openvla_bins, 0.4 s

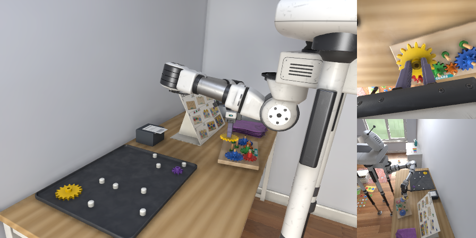R 244 71 1179, -5 95 30, 31 -27 91, 21. Base. Camera 553, 5 -95 -32

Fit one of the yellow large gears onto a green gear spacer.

144 142 148 129 126 129 0 128 128 128
